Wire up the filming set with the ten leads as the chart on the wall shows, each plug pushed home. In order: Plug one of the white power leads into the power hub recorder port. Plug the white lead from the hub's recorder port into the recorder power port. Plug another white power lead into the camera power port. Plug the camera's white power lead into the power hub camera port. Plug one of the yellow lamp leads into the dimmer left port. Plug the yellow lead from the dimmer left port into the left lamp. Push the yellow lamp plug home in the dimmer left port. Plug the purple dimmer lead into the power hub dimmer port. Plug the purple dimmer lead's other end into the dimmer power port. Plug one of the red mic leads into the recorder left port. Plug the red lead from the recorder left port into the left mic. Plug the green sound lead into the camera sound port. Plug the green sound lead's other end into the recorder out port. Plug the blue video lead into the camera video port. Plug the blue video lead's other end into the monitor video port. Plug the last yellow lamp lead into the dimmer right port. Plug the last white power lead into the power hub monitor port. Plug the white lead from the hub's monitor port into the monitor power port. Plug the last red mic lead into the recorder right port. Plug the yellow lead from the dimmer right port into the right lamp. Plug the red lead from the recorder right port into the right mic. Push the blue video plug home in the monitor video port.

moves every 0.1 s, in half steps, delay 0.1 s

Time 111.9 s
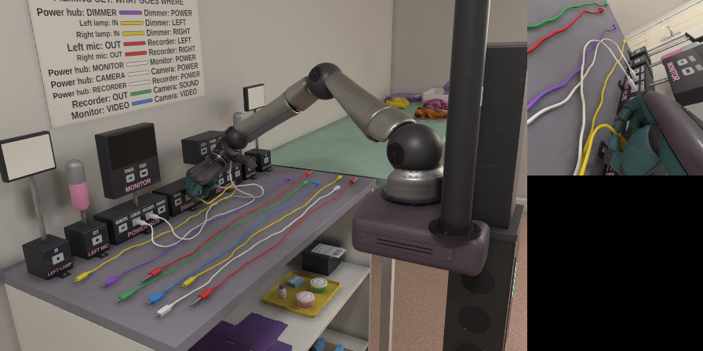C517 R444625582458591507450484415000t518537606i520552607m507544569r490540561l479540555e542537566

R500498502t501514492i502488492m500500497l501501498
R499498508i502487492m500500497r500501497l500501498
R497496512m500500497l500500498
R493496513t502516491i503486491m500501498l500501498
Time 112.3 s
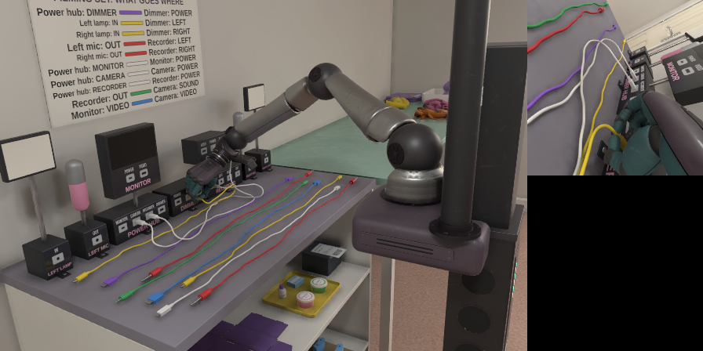C517 R444625582458591507450484415000t518537605i520552607m507544565r491541558l479541553e542538566

R489496513r499501499l500501499
R485496513i503486491m500501499
R483496514r499501499l500501499
R483496512
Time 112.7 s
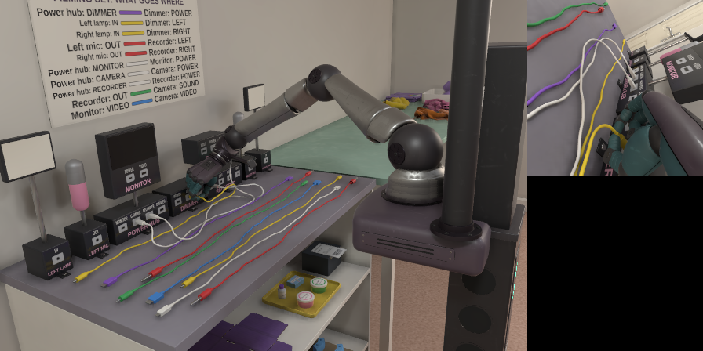C517 R443625583458591507450484415000t519537605i519551606m507545563r490542556l478542551e541539566

R485496513
hold
hold
hold
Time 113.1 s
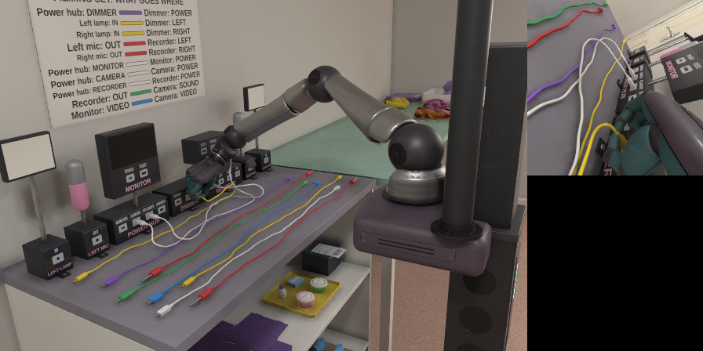C517 R443625583458591507451484415000t519537604i520551605m507545563r490542556l478542551e541539566

R493498505t500514494i502489494m500500501r500501501l500499501
R502498500t499506498i500497499m500498503r500498502l501498502
R502500498t499497502i499508502m500499506r500499505l501499505
R502500498t498494503i498511502m500499506r500498509l501498505
R502500498t498493503i498511502
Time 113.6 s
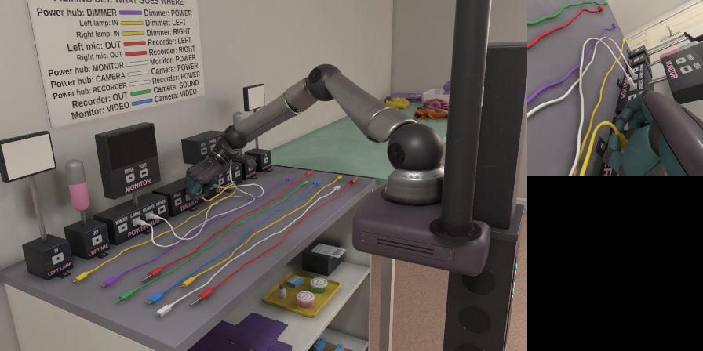C517 R443625583458590508450484415001t519535606i519558607m507544568r490540561l479540555e542538566

R506500497t498494502l500500502
Rt500498500i500501500m499500505l500500502
Rt500500499
Rl500500502
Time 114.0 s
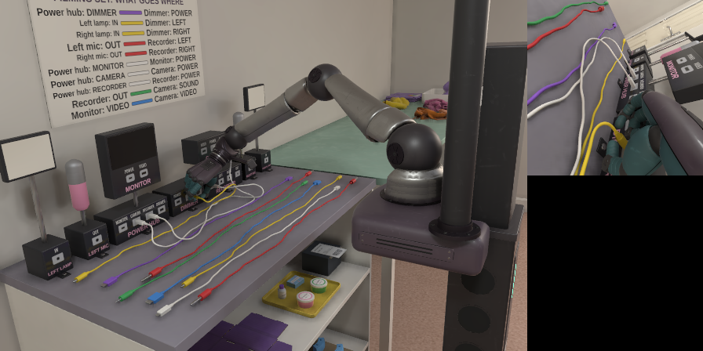C517 R443625583458591507450484415008t517530607i518564608m506543573r490540566l478539558e542538566

Rm500500501
Rt500501500l500500501
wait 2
R502496498
R502494498t500504500i500495500
hold
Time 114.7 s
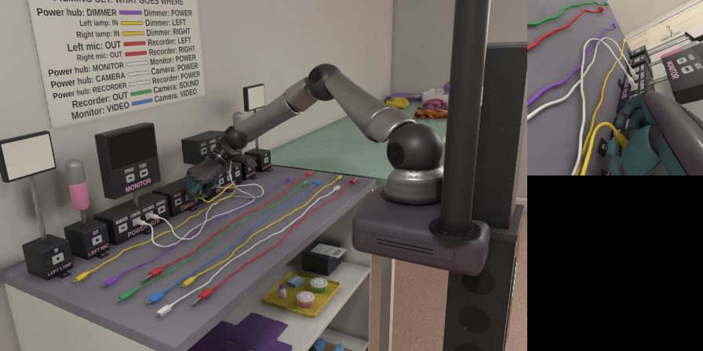C517 R444625583458591507450484415006t517532607i518562608m506543574r490540566l478539559e542538566

R502496498t500504500i500495500
Ri500495500
Ri501495500
Rt500502500i501495500
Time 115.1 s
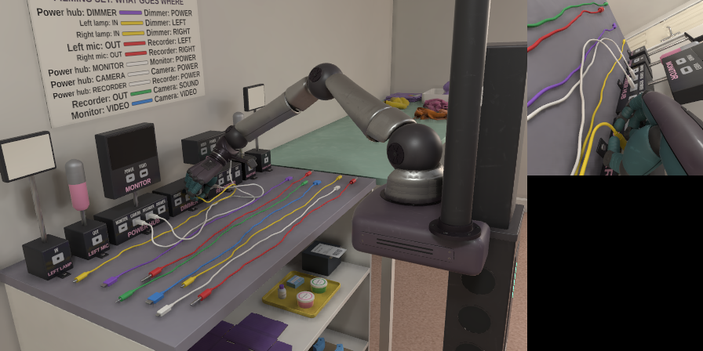C517 R444625583458591507450484415000t517536607i518556608m506543574r490540566l478539559e542538566

Rt500497500
Rt501503497i501496497m500500499r500500499l501500499
Rt501508494i501493494m500500497r500500497l501500497
Rt502513493i502491493
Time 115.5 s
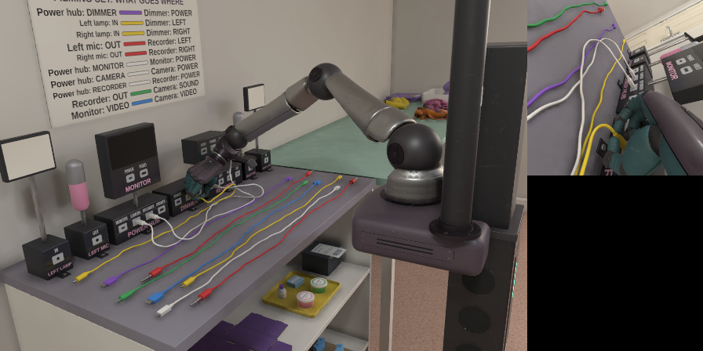C517 R444625583458591507450484415000t518536605i519553607m506543573r490540565l479539558e542538566

Ri502489494m500500497r500500497l501500497
Rt501511494m500500497r500500497
Rt501512494i502489494m500500497l500500498
R500498500i502488493m500500497r500500497l500500498
Rt501513493m500500497l500500498
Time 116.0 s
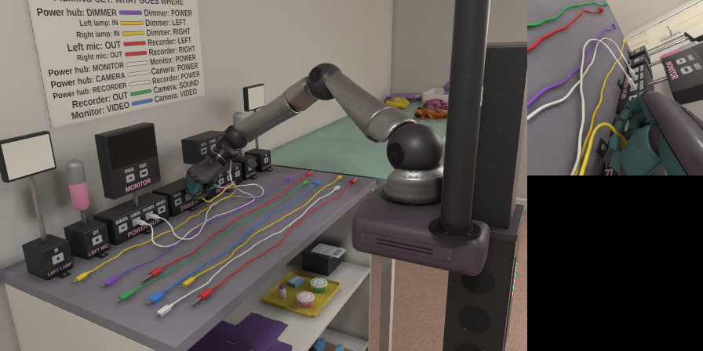C517 R444625583458591507450484415000t518537605i520552607m506543568r490540561l479540555e542538566

R498498502m500500497r500501497l500501498
R494500503t502514493i502487492m500500497l500501498
R491500505t502515492i502486491
R487498509t502516491m500501498r500501499l500501499
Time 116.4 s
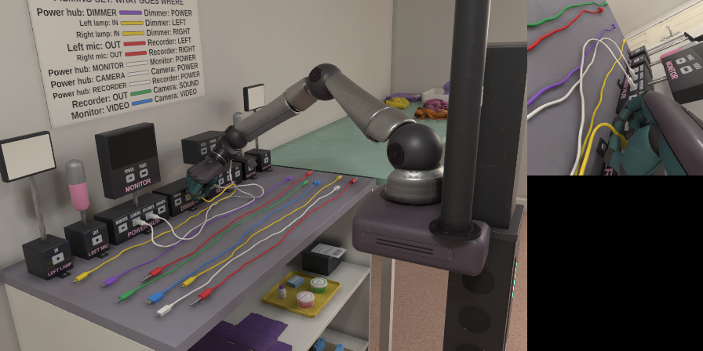C517 R443625583458591507450484415000t518537605i520552607m506543565r490540558l478541552e542538566

R485498511i503486491l500501499
R483496512m500501499r500501499
hold
hold
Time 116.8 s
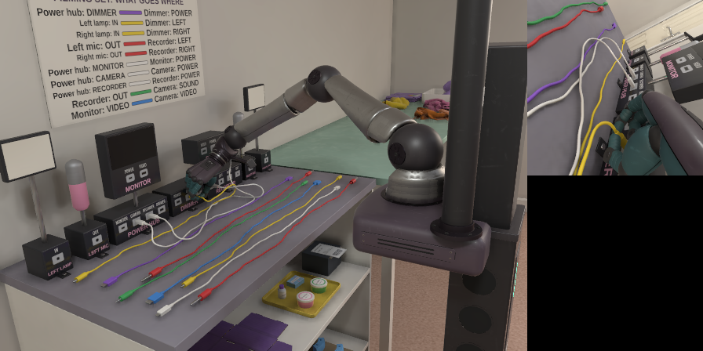C517 R443625583458591507451484415000t519538604i520551605m506545563r490541557l478542551e541540566

Rr500502499
hold
hold
R493498505
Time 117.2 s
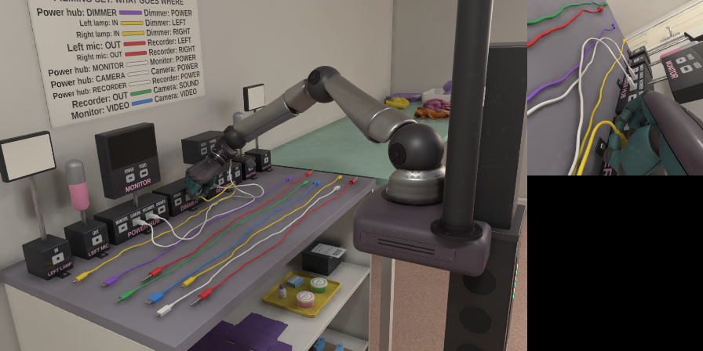C517 R443625583458591507451484415000t519538604i520551605m506545563r490543556l478542551e541540566

R500498500t501515493i503487493
R502498498t500510496i501493496m500500502r499499502l500499501
Rt499499501i499505501m500499504r500499503l500499503
Rt498492504i498512503m500499509r500498508l501497506
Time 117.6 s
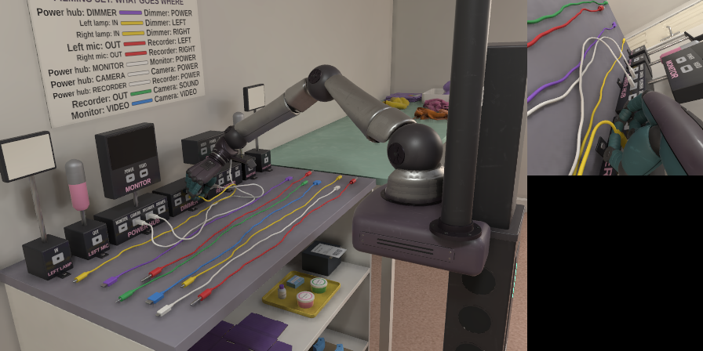C517 R443625583458590507450484415000t519539604i521552605m506544565r490542557l478541552e542539566

Rt498491504i497512502m500501507r500499505l501498507
Rt498491504i498510502m500500506
Rt499496500i499504501m500500502r500500502
Rt500500499i499500500m500500502r500500502
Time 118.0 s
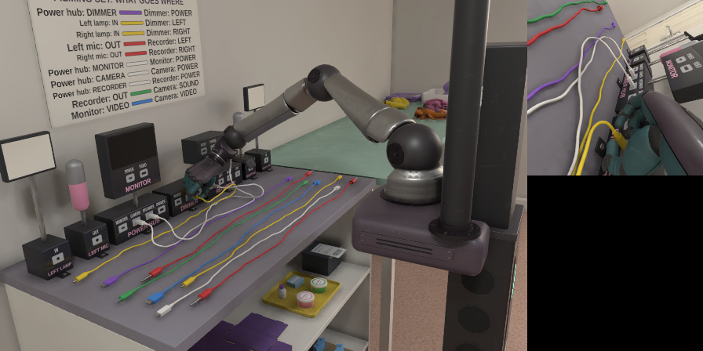C517 R443625583458591507450484415010t517529608i518565608m506544573r490541564l479539559e542538566

Rm500500501r500500502
R504494498i500499500r500500502
R506490497i500499500
R515478485m500500501r500499501
R523464470
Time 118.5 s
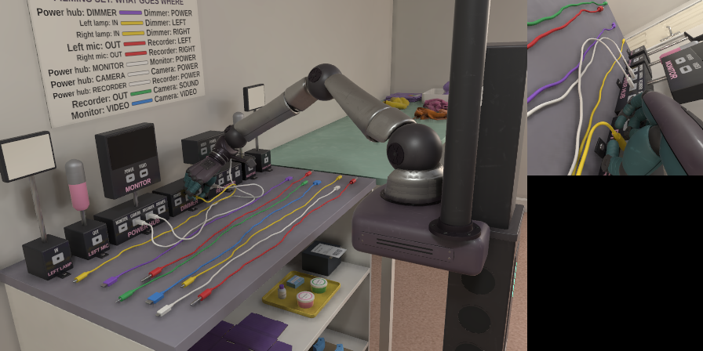C517 R443624583458591507450484415008t517530607i518563608m506544574r490541566l479539559e542537566

R533444447498502500500
R539430425496504498500i500501500e541412470
R534426401487512493500e534406459
R519430383479518488500e521412450
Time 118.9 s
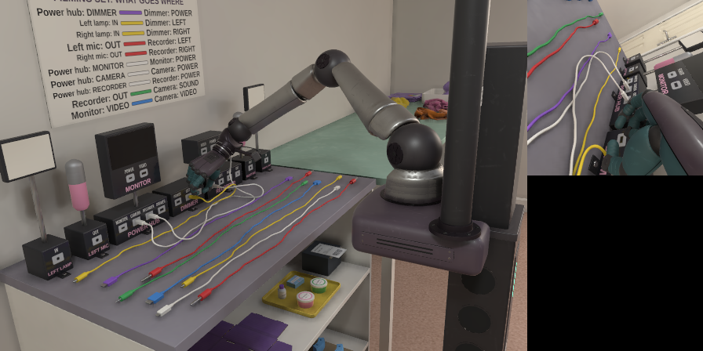C517 R448615573459591507448483416009t517530607i518564608m506544574r490540566l479539559e548525562

R494444371471526483500
R473460367468530481500
R453476365468534479500
R440486368468534479500
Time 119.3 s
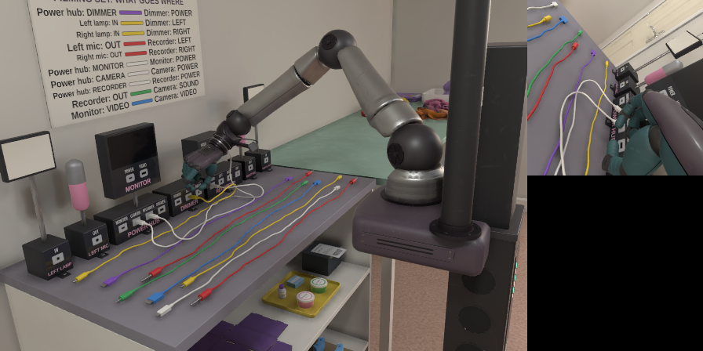C517 R446608553468595497434476428009t517530607i518564608m506544574r490540566l479539559e547515554

R436492371468536481500
R434494375470538481500
R435496379472540481500
R437496381472540481500
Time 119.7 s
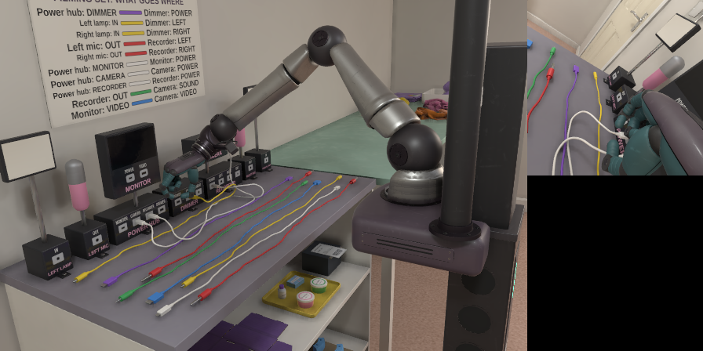C517 R435607533477596487419473447009t517530607i518564608m506544574r490540566l479539559e539513547

R439496386474540481500e442492434
R440498392474540481500e442492430
R438498396475542484500e441494424
R437500402475544484500
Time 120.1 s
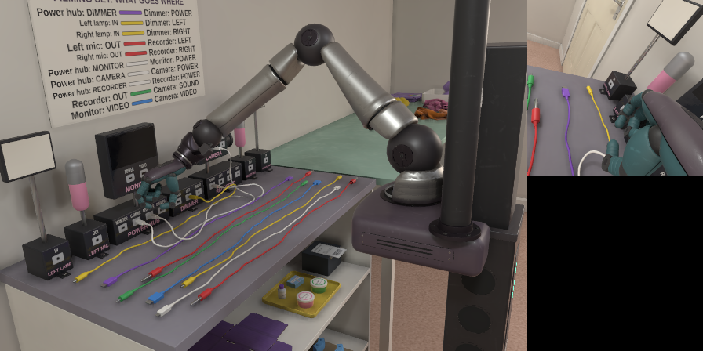C517 R425607515483596477408476470009t517530607i518564608m506544574r490540566l479539559e530512537

R433502405475544484500
R432504411475544484500
R427506419477544486500
R425508427477544486500
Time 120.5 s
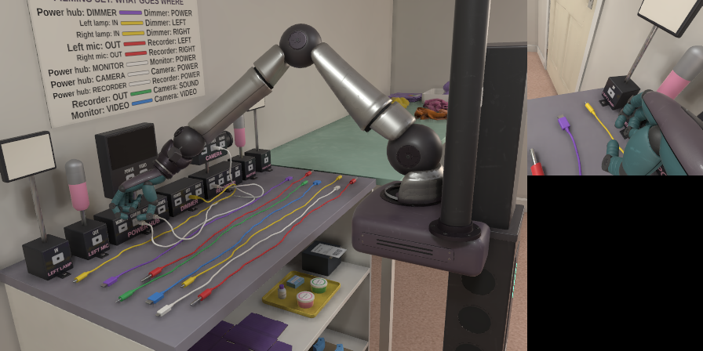C517 R414608501485593468402483495009t517530607i518564608m506544574r490540566l479539559e520513523

R422512432477544486500
R420518438477546486500
R421528446477546488500
R424542453479546488500
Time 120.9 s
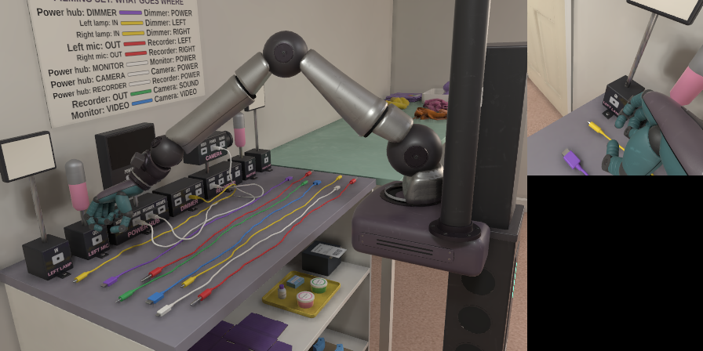C517 R402611491484590460403492521009t517530607i518564608m506544574r490540566l479539559e510518505

R435564464481540490500
R444584473485532493500
R461588486488522497500
R476578496
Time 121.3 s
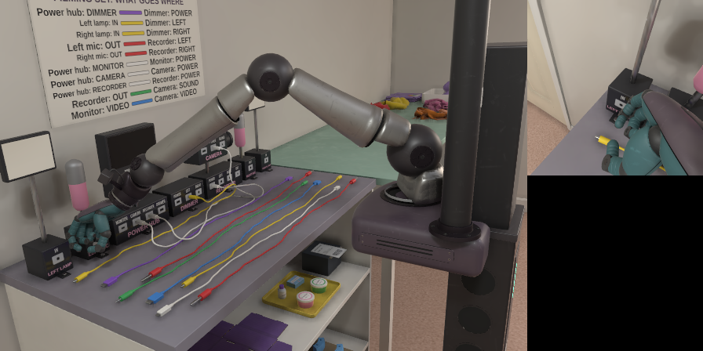C517 R392622486480587455408500539009t517530607i518564608m506544575r490540566l479539559e502530493

R490552501498506500500
hold
hold
hold
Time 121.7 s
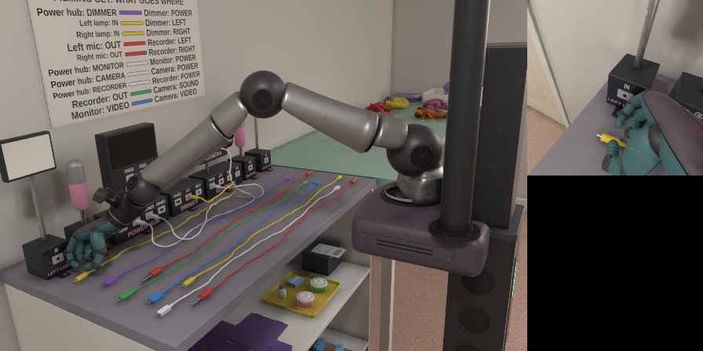C517 R390629486480587455409500541009t517530607i518564608m506544575r490540566l479539559e500535494

hold
hold
R504498502
R506496503
R506496505
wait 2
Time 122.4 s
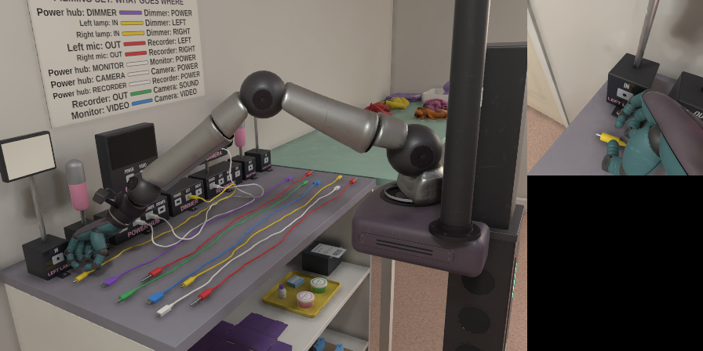C517 R390629486479587455409500541009t517530607i518564608m506544575r490540566l479539559e500534494

hold
hold
R504498502 B500501500
R505498507 B500503500
R509498513 B499506500
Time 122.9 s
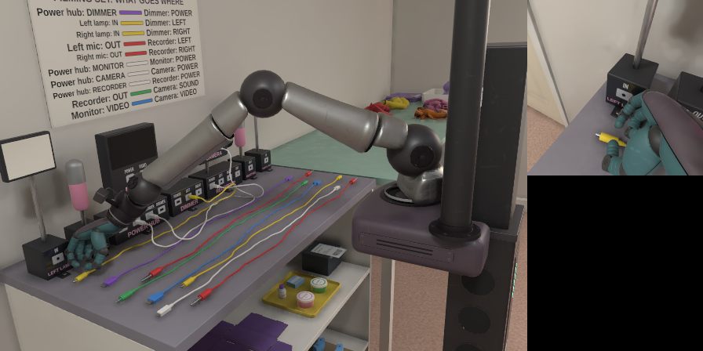C517 R390629486479587455409500541009t517530607i518564608m506544575r490540566l479539559e499534494

R512498517 B499509500
R516498522 B499511500
R517498528 B499513500
R517498534 B499514500
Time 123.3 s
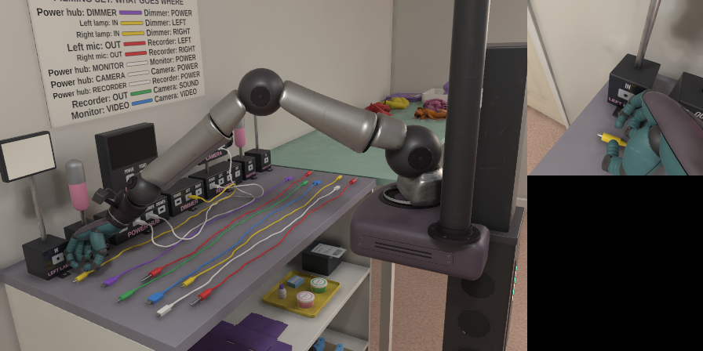C517 R390629486479587455409500541009t517530607i518564608m506544575r490540566l479539559e498533494

R521498536 B499515500
R521498536 B499516500
R522498538 B498516500
R522498538e509490535 B498516500
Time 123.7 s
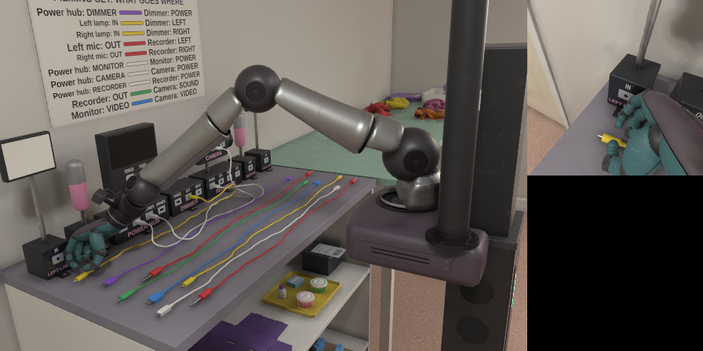C517 R390629485479587455409500541009t517530607i518564608m506544575r490540566l479539559e497531494

R522498538e509492535 B498516500
R521498536e511492533 B499515500
R519498532e509494531 B499514500
R517496530e509496529 B499512500
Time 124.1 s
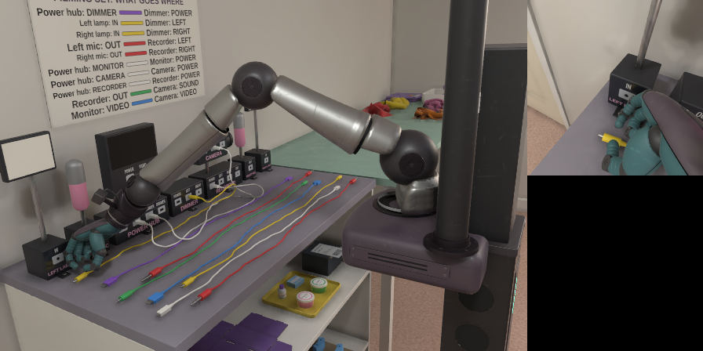C517 R390629485479587455409500541009t517530607i518564608m506544575r490540566l479539559e495530494

R518496526e508496523 B499510500
R514498521e506498519 B499508500
R510498517e503500512 B500505500
Re501500508
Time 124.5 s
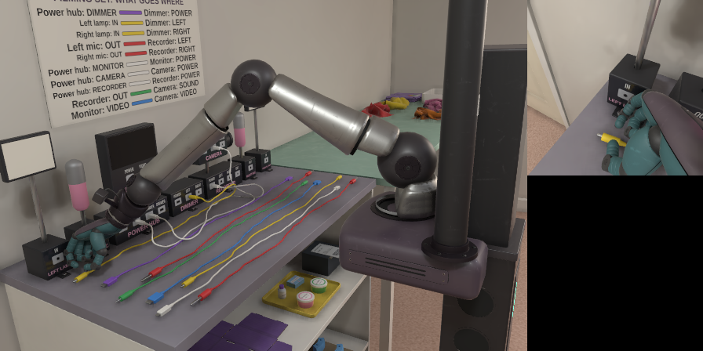C517 R390629486479587455409500541009t517530607i518564608m506544575r490540566l479539559e495529495

hold
hold
R504498500
hold
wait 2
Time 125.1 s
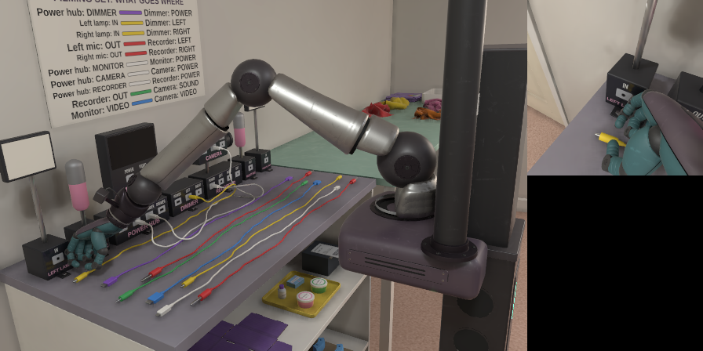C517 R390629487479587455409500541009t517530607i518564608m506544575r490540566l479539559e495529496

R500510500
R498522500500502500500
R498530500
R498528500t500505500i500495500
R500522500
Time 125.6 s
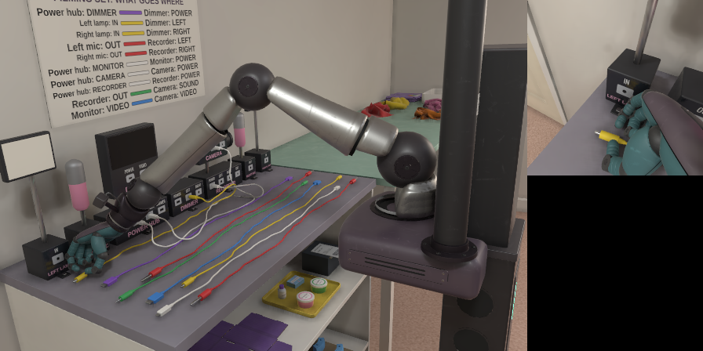C517 R390633487479587455409500542007t517531607i518563608m506544574r490540566l479539559e494532497

R502516500i501494500
Ri501494500
R504504500t500499500i500497500
Rt500501498i500496497m500500499r500500499
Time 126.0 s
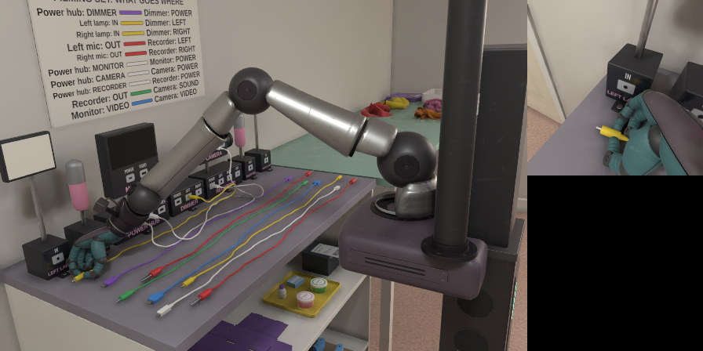C517 R389634487479587455409500542001t518534607i518558609m506544574r490540566l479539559e494533498

Rt501506495i502493494m500500497r500500497l501501498
Rt501510493i502490493
Rt501510495i502491495m500500497r500500497l501500497
R504498500t500507498i501493498m500500497r500500497l500500498
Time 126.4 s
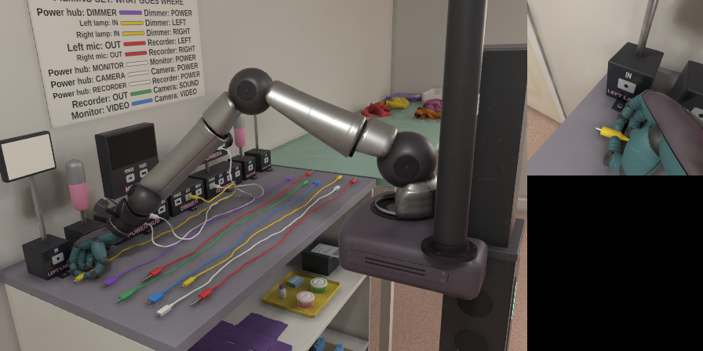C517 R390635486479587455409500542000t518535605i519557606m506544571r490540563l479540557e494533498

R506486499498504502500t500504499i501496499m500500497r500500497l500500498
R509474495496508502500t500505498i500494498m500500497r500500497l500500498
R509470495490520501500t500504498i500496498m500500497r500500497l500501498
R506474497484532502500t501504498m500500497l500501498
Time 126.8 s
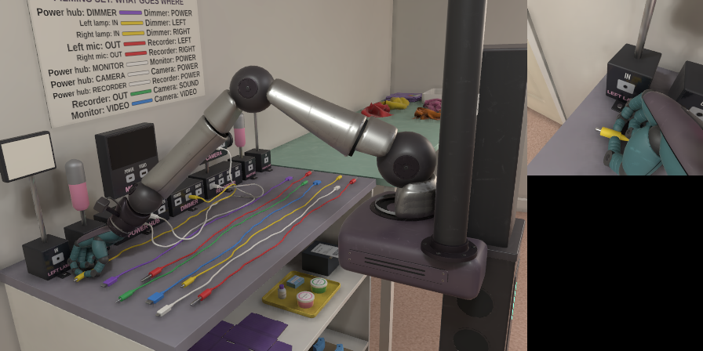C517 R390632486477586454411500546000t517535605i519556608m507544567r490540559l479540554e495531498

R506482497480540502500m500500497r500501498l500501498
R504488498478544502500m500500497r500501498l500501498
R504490498476544500500t500505498i501494498
R504492498476546500500
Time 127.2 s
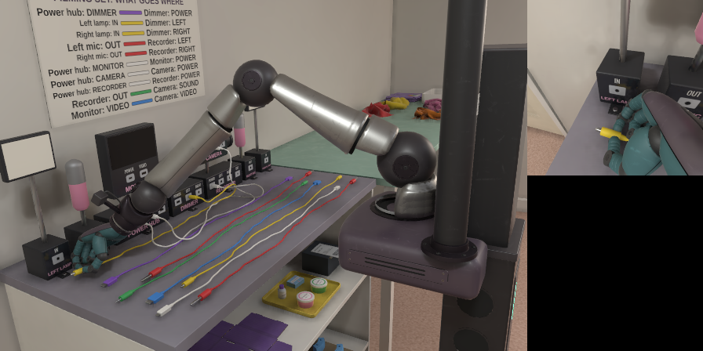C517 R390630485466580451423506564000t518535605i519557608m507544564r490541557l478541552e496529500

R504494498476546500500m500501499r499501499l500501499e503502512
R504494498476546500500
R506496499474544498500
R504494498474544498500t501506498i501494497r500502499
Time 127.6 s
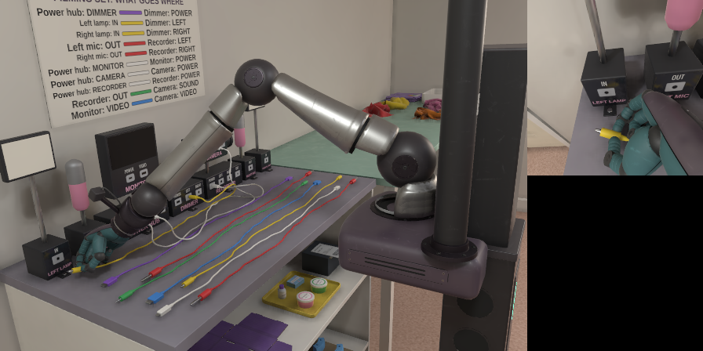C517 R390629485454574451441516579001t517535606i519556608m507545563r490542556l478542551e497529502

R504494498472544497500
R502494498472544495500
R502494496472544495500
R502494496473542493500
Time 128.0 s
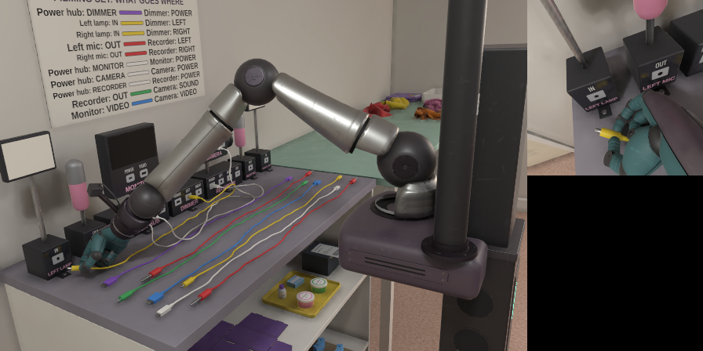C517 R389628485444567452461529587001t517535606i519556608m507545563r490543555l478542551e497529500

R502494496473544493500
R502494498473544491500
R502494498473544491500
R502494496473542491500
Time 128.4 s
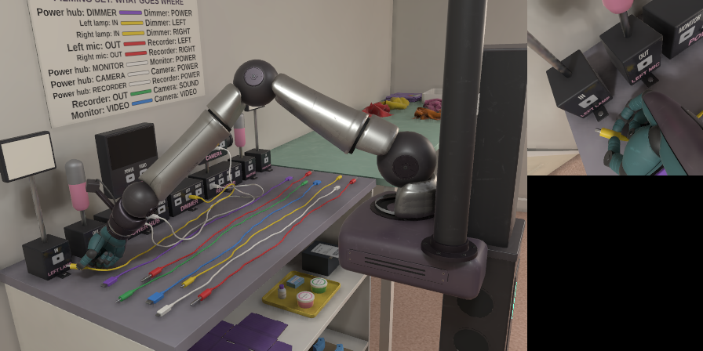C517 R389627485435563457483543589001t517535606i518556608m507545563r490543555l478542551e496530500

R500494498475542490500
R500496498475542490500
R500496496473544489500
R500496496473544489500
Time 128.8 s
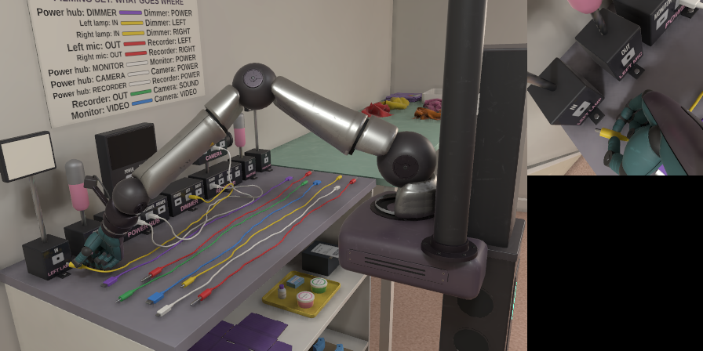C517 R388627485429561464506556583001t517535606i519556608m507545563r490543555l478542551e495532501

R498492496473544489500
R498492496475544488500
R496492498475542488500
R492492497477540488500
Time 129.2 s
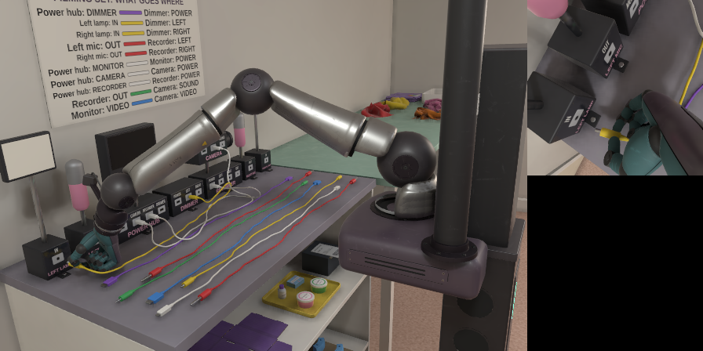C517 R388626484425561473528566570001t517535606i518556608m507545563r490543555l478542551e494535500

R480490504483530490500
R469490509488518495500
R471492509
hold
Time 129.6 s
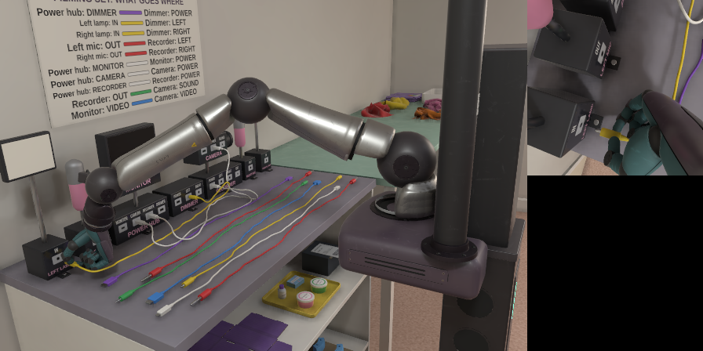C517 R384625485425562478539569560001t517535606i519556608m507545563r490543555l478542551e491540500

hold
hold
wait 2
R497498506506506499500
R491498509512510497500
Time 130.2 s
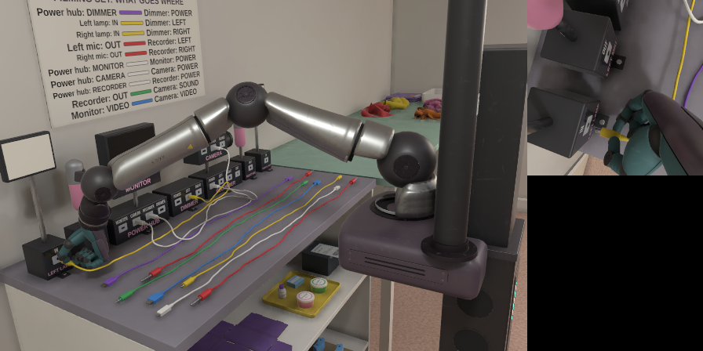C517 R383625486425562478539570560001t517535606i519556608m507545563r490543555l478542551e491541499

R489498511
R489498509
R491498509
R493498509
